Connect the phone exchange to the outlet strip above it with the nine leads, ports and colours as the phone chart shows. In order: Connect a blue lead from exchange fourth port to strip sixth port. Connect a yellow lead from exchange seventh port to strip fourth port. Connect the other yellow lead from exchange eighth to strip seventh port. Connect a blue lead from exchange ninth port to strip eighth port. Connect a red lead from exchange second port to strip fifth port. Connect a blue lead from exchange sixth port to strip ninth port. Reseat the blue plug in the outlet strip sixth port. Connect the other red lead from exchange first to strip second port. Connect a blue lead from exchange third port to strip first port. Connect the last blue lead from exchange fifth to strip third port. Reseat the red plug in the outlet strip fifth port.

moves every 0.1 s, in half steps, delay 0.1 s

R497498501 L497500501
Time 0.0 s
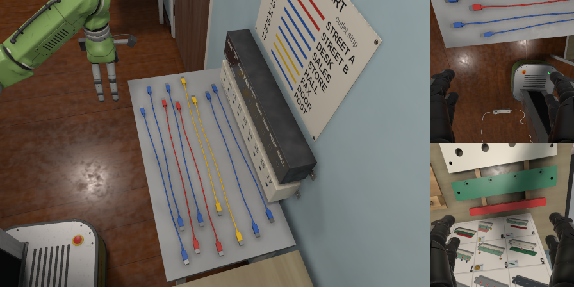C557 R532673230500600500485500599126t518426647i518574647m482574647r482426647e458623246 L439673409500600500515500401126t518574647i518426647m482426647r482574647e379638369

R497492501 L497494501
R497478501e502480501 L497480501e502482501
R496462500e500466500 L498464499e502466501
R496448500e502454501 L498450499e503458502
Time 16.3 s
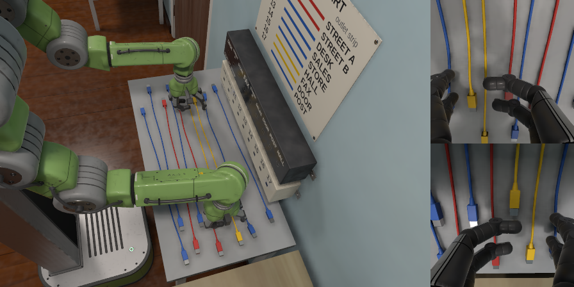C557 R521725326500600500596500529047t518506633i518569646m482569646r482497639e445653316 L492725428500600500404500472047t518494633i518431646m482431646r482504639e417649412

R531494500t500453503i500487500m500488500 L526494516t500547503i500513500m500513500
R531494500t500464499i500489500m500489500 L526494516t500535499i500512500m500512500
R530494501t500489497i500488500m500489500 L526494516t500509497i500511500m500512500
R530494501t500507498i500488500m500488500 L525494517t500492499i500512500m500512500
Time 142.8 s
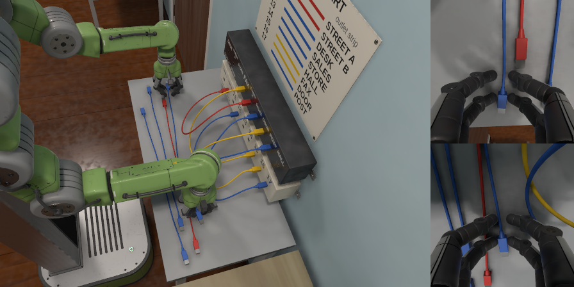C557 R506729336500600500596500528010t519487646i518513646m482514646r482486646e433656315 L476729450501600500402501481013t519515646i518486647m482485646r482515646e412642414

Rt500505500 Lt500496500i500505500r500496500
Rt500505500i500496500 Lt500496500i500505500m500499500r500501500
Rt500505500i500496500 Lt500496501i500505500
Rt500505500i500495500 Lt500496501i500505500
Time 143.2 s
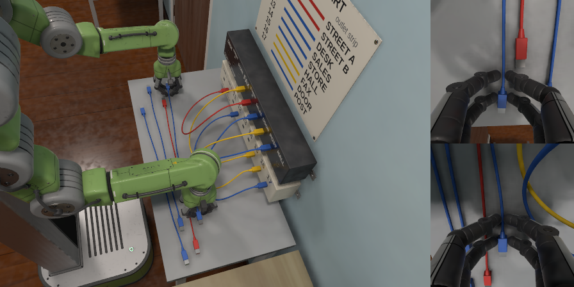C557 R506729336500600500596500528001t519492647i518510646m482515646r482485646e432656315 L477728450501600500402501481003t519510646i518491647m482487647r482514647e412641414

Rt500506499 Lt500495500i500506500
Rt500507499i500493499 Lt500493499i500507499
Rt500509496i500488495m500490497r500510497 Lt500492499i500508499
Rt500522488i500471483m500473487r500527487 Lt500491496i500512495m500510497r500491497
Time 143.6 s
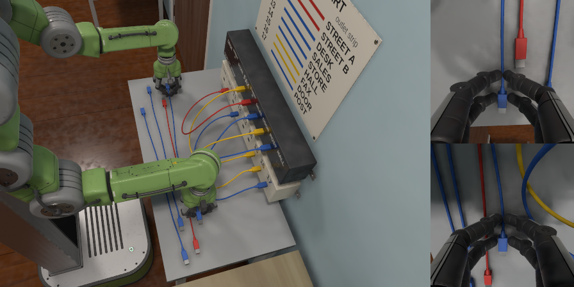C557 R506728336500600500596500528000t519493648i518510648m482515646r482485646e433656315 L476728450501600500402501482000t519508648i518492648m482486647r482515647e412641415

Rt500532478i500457468m500459474r500540474 Lt500478488i500530482m500528486r500473487
Rt500535475i500454464m500458470r500542470 Lt500467478i500544466m500541473r500459474
Rt500532477i500457466r500541471 Lt500465475i500547461m500543468r500456469
Rm500459471 Li500544464m500543469r500457470
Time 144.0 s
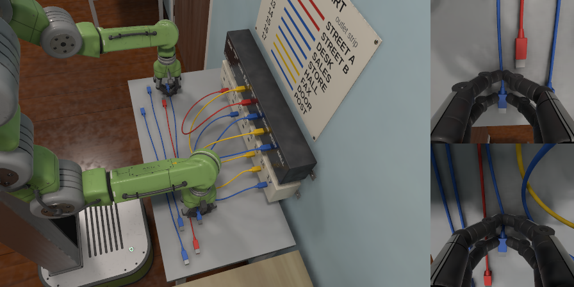C557 R506729336500600500596500528000t519496647i518505646m482512645r482489645e433656315 L476728450501600500402501481000t519504647i518496647m482489646r482513646e412641415

Ri500458467
Lt500468477
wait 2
Li500544463
R498496499 L500496500
R497480500 L500480497
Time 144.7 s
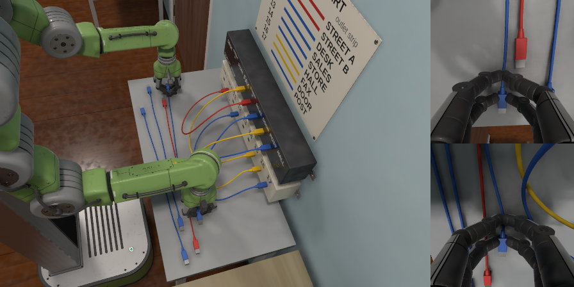C557 R506728336500600500596500528000t519496647i518506646m482512645r482489645e433656315 L476728450501600500402501481000t519504647i518495647m482489646r482512646e412641414

R499462502498498499500 L501462496500504500500
R503446503500492500500 L503446490500510500500
R509442502500482500500 L505440484500516500500
R516450500500472500500 L510448478500526500500
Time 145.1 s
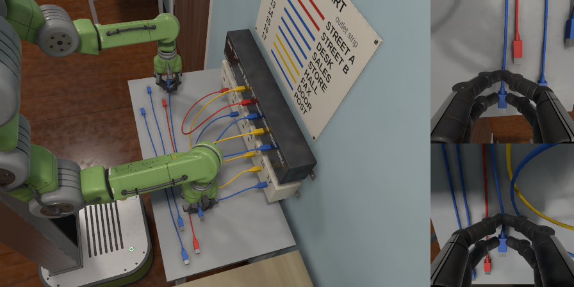C557 R507718336501600500594499534000t519496647i518506646m482512645r482489645e433655315 L477718448501600500401501488000t519504647i518495647m482489646r482512646e410639413

R520462501500466500500 L516458474500532500500
R524466499500464500500 L519466474499534502500
R523468498499464502500 L520468472499534502500
R519468495499464502500 L517468473500534500500
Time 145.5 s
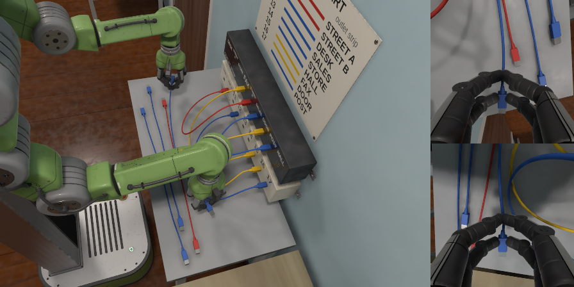C557 R511712336501600500584499554000t519496647i518506646m482512645r482489645e436654316 L481711444500600500400501509000t519504647i518495647m482489646r482512646e410637413

R519466495500464500500 L516466474500534500500
R516466493500462500500 L516468474500534500500
R516464493500462500500 L519466474500534500500
R517460495500464500500 L518466471499534502500
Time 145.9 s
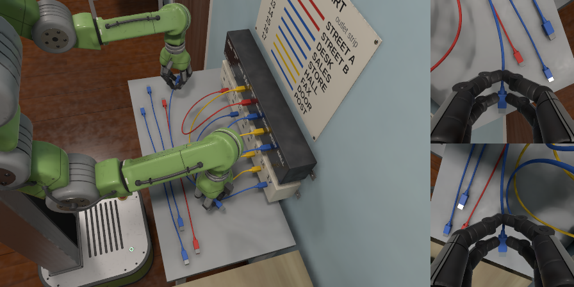C557 R515705335500600500567500575000t519496647i518506646m482512645r482489645e440652317 L485705438501600500406500534000t519504647i518495647m482489646r482512646e412635412

R520458498500464500500 L518466471499534502500
R520456501500464500500 L518464471500534500500
R520454504500464500500 L517462470498532499500
R521454506500464500500 L516462467498532499500
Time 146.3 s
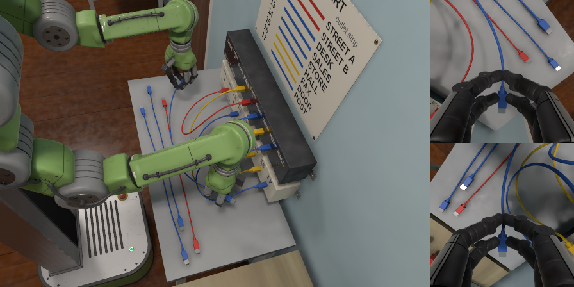C557 R520695335500600500542500591000t519496647i518506646m482512645r482489645e446649318 L490696431501600500419500558000t519505647i518496647m482489646r482512646e414633412

R521456509500464500500 L514462467500534500500
R522458510500462500500 L515460469500534500500
R525460510500462500500 L514462470499532502500
R528460510500464500500 L514462473499532502500e518494499
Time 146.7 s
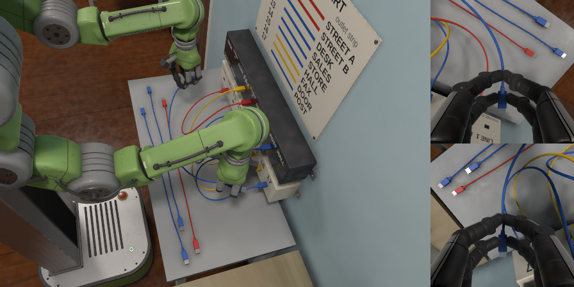C557 R525687337500600500519500598000t519496647i518506646m482512645r482489645e451646319 L493689425501600500433500574000t519505647i518496647m482489646r482512646e416631412

R528462510500464500500 L514462473500532500500
R526462509500464500500 L515462476500530500500
R526462509500464500500 L512460476500530500500
R532462508498464499500 L512458479500530500500
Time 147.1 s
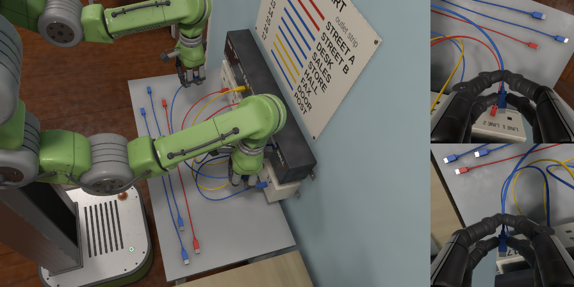C557 R531679339500600500492500600000t519496647i518506646m482512645r482489645e458640321 L496681420500600500452500588000t519505647i518496647m482489646r482512646e419629411

R535468508500470500500 L511460480499528502500
R535478508501480498500 L507466488499522502500
R528486507501490498500 L503476493500514500500
R513494503 L500488497500508500500
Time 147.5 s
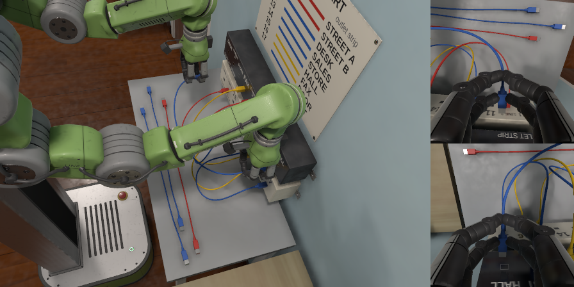C557 R538674341500600500474500596000t519496647i518506646m482512645r482489645e466634323 L498674416500600500468500595000t519505647i518496647m482489646r482512646e423626411

hold
hold
hold
hold
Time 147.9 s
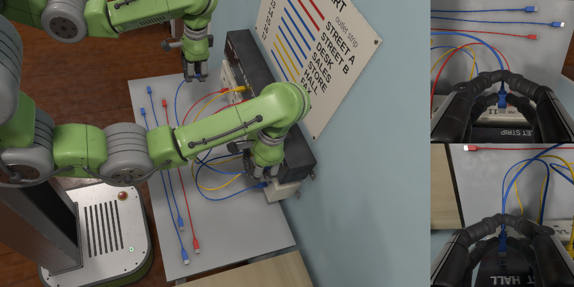C557 R539673341500600501473500596000t519496647i518506646m482512645r482489645e468633323 L498673416500600500471500596000t519505647i518496647m482489646r482512646e423625411

hold
hold
hold
L497500500
hold
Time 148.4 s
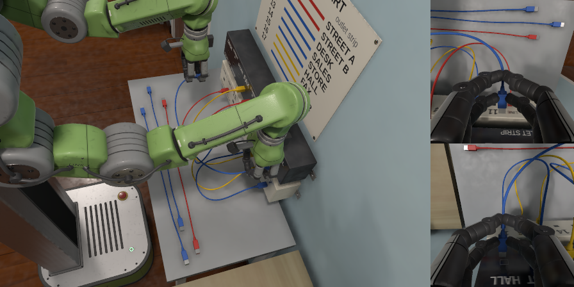C557 R539673341500600501473500596000t519496647i518506646m482512645r482489645e468633323 L498673416500600500471500596000t519505647i518496647m482489646r482512646e423625411

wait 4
R502498501
R505498504
R508498506
R508498506
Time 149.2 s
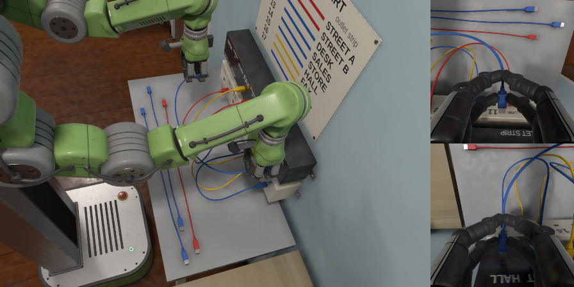C557 R540673341500600501473500596000t519496647i518506646m482512645r482489645e468633324 L498673416500600500471500596000t519505647i518496647m482489646r482512646e423625411

R509498505
R507498501
R507498501
R506496502
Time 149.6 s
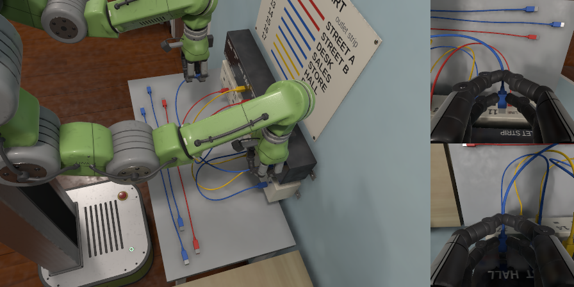C557 R543673342500600501473500596000t519496647i518506646m482512645r482489645e471632324 L498673416500600500471500596000t519505647i518496647m482489646r482512646e423625411

R506496502
R509496502
R513498503
R515498504
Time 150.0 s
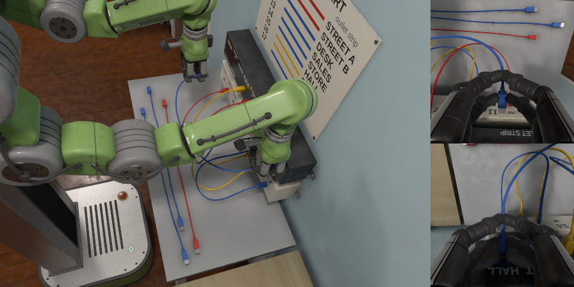C557 R544673343500600501473499596000t519496647i518506646m482512645r482489645e472632325 L498673416500600500471500596000t519505647i518496647m482489646r482512646e423625411

R510498503
R512496502
R513498503
R513498503
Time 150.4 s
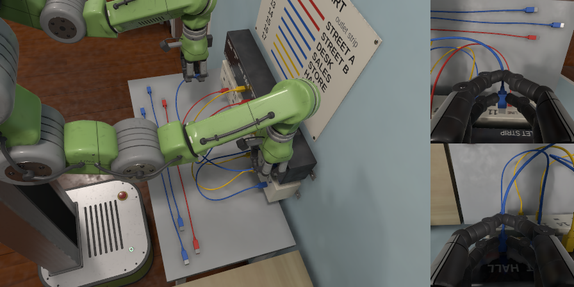C557 R545672343500600501473499596000t519496647i518506646m482512645r482489645e474631325 L498673416500600500471500596000t519505647i518496647m482489646r482512646e423625411

R510500503
R510498503
R513498503
R515498504
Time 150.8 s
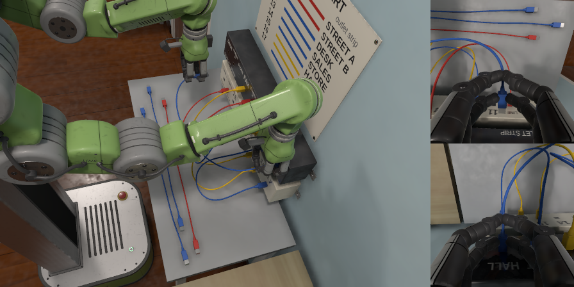C557 R546673343500600501473499596000t519496647i518506646m482512645r482489645e474631325 L498673416500600500471500596000t519505647i518496647m482489646r482512646e423625411

R516498505
R519498505
R504502501500500500500
R503500503
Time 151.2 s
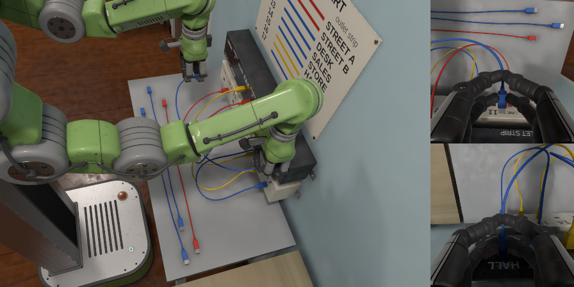C557 R546673343499600501473499596000t519496647i518506646m482512645r482489645e475631326 L497673416500600500471500596000t519505647i518496647m482489646r482512646e423625411

hold
hold
hold
hold
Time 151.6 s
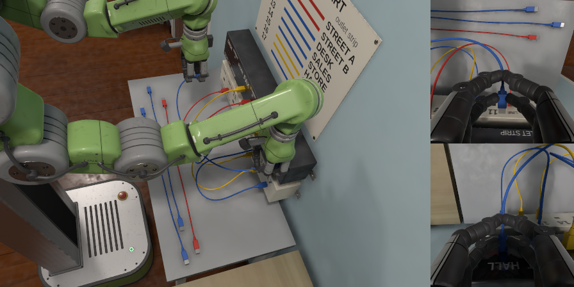C557 R546673343499600500474499596000t519496647i518506646m482512645r482489645e475631325 L498673416500600500471500596000t519505647i518496647m482489646r482512646e423625411

R502496501500498497500
R499496502
R497498500
R494498501
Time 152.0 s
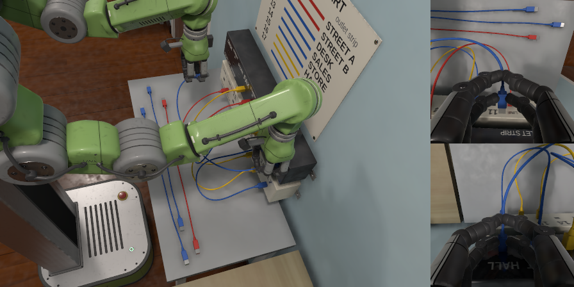C557 R546673343500600500473500596000t519496647i518506646m482512645r482489645e474631325 L498673416500600500471500596000t519505647i518496647m482489646r482512646e423625411

R494498501
hold
hold
hold
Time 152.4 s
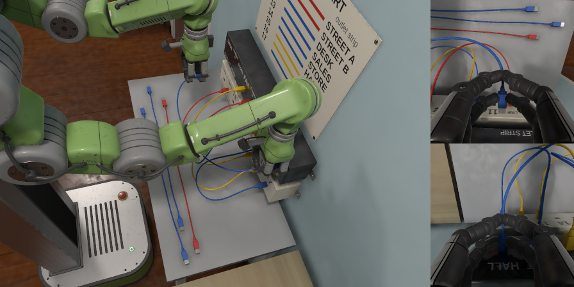C557 R545673343500600500473500596000t519496647i518506646m482512645r482489645e473632325 L498673416500600500471500596000t519505647i518496647m482489646r482512646e423625411

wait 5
R496496499t500529480i500462471m500462475r500537475
Rt500513491i500479487m500478489r500522489
R496494499t500493498i500503498m500498499r500501499
R494490501t500486500i500513501m500507501r500493501
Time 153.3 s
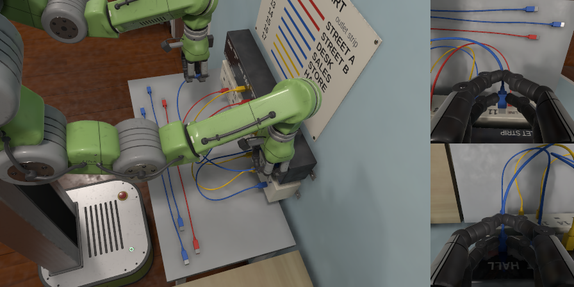C557 R545672343500600500473500596000t519495647i518506646m482512645r482489645e473632325 L498673416500600500471500596000t519504647i518496647m482489646r482512646e423625411

R488484498t500485501i500516502m500507501r500493501
R481478498i500513502m500507501r500493501
R466474504t500497501i500505501m500503501r500497501
R456472516t500501500
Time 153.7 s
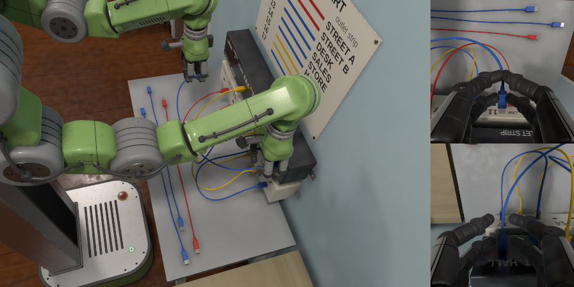C557 R543670343501600500473500596021t519481647i518518647m482518646r482482646e472631325 L498673416500600500471500596000t519504647i518495647m482489646r482512646e423625411

R464482548499500502500i500499500m500499500r500501500
R477496579
R477502595
R470500594
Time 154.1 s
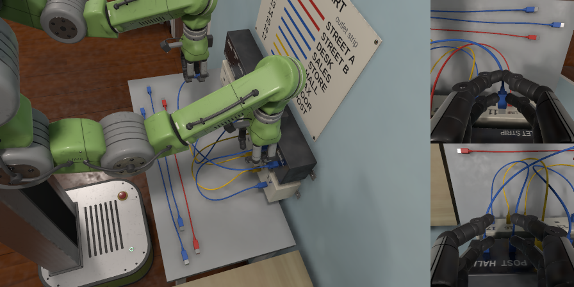C557 R537666352500600500473500596021t519481647i518519647m482519647r482481647e468629328 L498673416500600500471500596000t519504647i518496647m482489646r482512646e423625411

R468498590
R475496588
R488496575
R502498558
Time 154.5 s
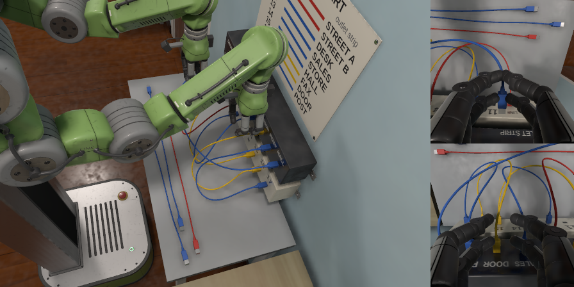C557 R531666372500600499473501596021t519482647i518519647m482519647r482481647e468630336 L498673416500600500471500596000t519504647i518496647m482489646r482512646e423625411

R505498532
hold
hold
hold
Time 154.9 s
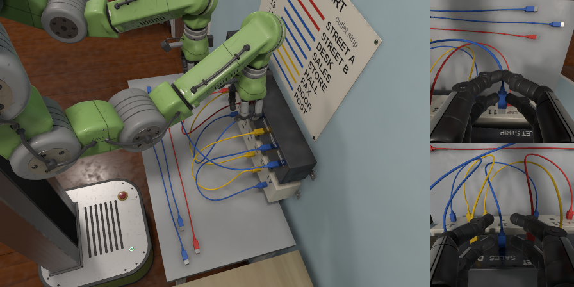C557 R532666380500600499473501596021t519482647i518519647m482519647r482481647e471629340 L498673417500600500471500596000t519504647i518496647m482489646r482512646e423625411

hold
hold
hold
hold
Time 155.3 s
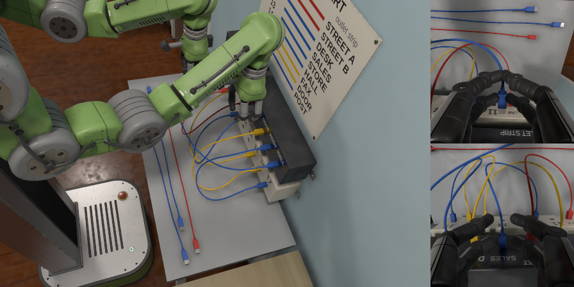C557 R532666380500600500473500596021t519482647i518519647m482519647r482481647e470629340 L498673416500600500471500596000t519504647i518496647m482489646r482512646e423625411

R507510501
R516522503500498500500e512504504
R516526503e510502503
R510524500
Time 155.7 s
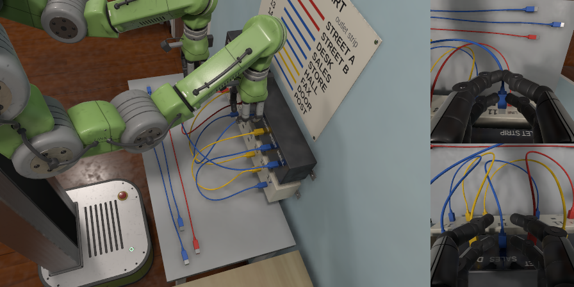C557 R534669380500600500472500596021t519482647i518519647m482519647r482481647e472629341 L498673416500600500471500596000t519504647i518496647m482489646r482512646e423625411

R503520500
R500514500
hold
hold
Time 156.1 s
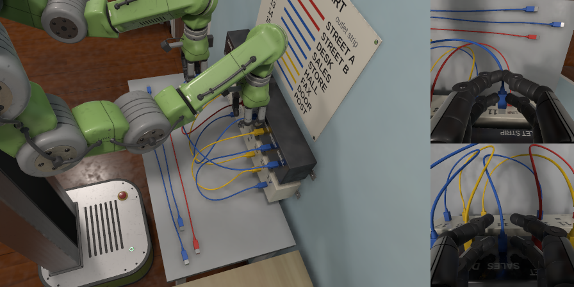C557 R535673381500600500472500596021t519482647i518519647m482519647r482481647e472631341 L498673416500600500471500596000t519504647i518496647m482489646r482512646e423625411

R498500499
hold
Rt500503500i500498500m500497500r500503500
Rt500506500i500495500m500495500r500506500
Ri500495500m500495500
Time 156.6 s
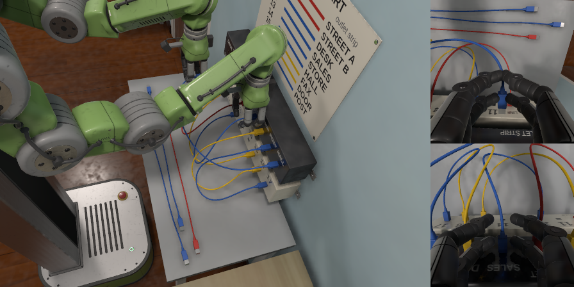C557 R535674381500600500472500596020t519482647i518519647m482518647r482481647e472631341 L498673416500600500471500596000t519504647i518496647m482489646r482512646e423625411

Rt500506500i500495500m500494500r500506500
Rt500505500i500495500m500494500r500506500
Rt500505500i500495500m500499500r500501500
Rt500505500i500495500m500500499r500501499
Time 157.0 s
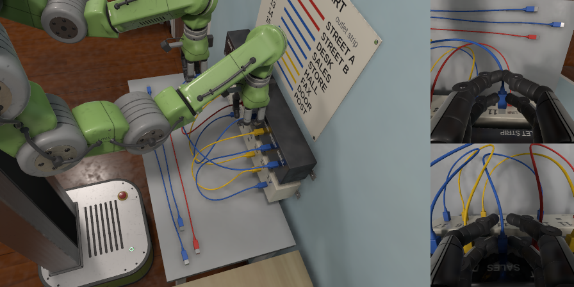C557 R535674381500600500472500596006t519490647i518512647m482514648r482487648e472631341 L498673416500600500471500596000t519504647i518496647m482489646r482512646e423625411

Rt500506500i500495500
Rt500506500i500494500
Rt500507499i500493499
Rt500504498i500496498m500498499
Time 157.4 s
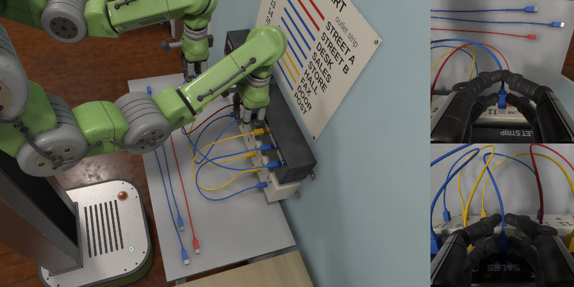C557 R535674381500600500472500596001t519493648i518510648m482515647r482486647e472631341 L498673416500600500471500596000t519504647i518496647m482489646r482512646e423625411

Rt500516492i500479490m500481492r500518492
Rt500527483i500464476m500465480r500534480
Rt500536475i500453463m500455468r500545468
hold
Ri500454465m500457469r500543469
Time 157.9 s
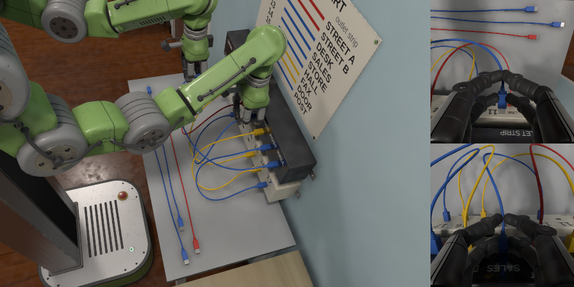C557 R535674381500600500472500596000t519495647i518509647m482512646r482489646e472631341 L498673416500600500471500596000t519504647i518496647m482489646r482512646e423625411

Rt500530478i500458467
hold
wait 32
R494496498
R485496496
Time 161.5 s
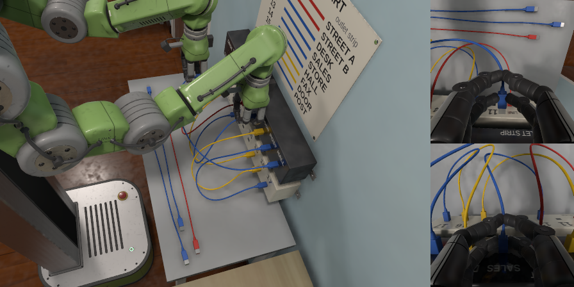C557 R535674381500600500472500596000t519498646i518507646m482512646r482489646e472631341 L498673416500600500471500596000t519504647i518496647m482489646r482512646e423625411

R474498494
R460496488
R442490476
R438482465 L497494495
